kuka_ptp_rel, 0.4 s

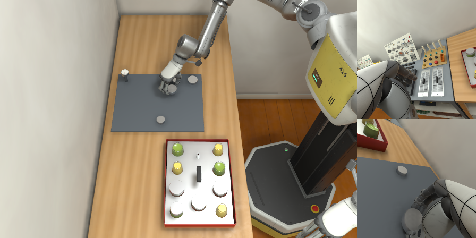R joints 51 77 -89 106 37 -21 52, 606 -373 40, 0 0 -100, 90 43 0, 41, tips 13 19 134, 26 77 136, 6 76 135, -11 44 65. L joints 66 131 -65 133 -91 52 -133, 384 448 362, 0 0 -100, -95 -30 0, 104, tips 9 10 133, 25 -112 135, 6 -113 135, -11 -113 131. Torso joints 788. Base. Camera 809 595 1268, -13 -54 -83, -97 24 0

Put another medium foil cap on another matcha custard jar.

R: PTP_REL {A1 6.68, A2 1.70, A3 0.15, A4 8.99, A5 3.43, A6 -7.79, A7 1.09}
R: GRIP(26.8)
R: SET_ring({ring_x 0.0, ring_y 1.2, ring_z -3.0})
L: PTP_REL {A1 -0.18, A2 -0.21, A3 -0.20, A4 0.11, A5 -0.50, A6 -0.23, A7 0.40}
SET_torso({t1 2.5})
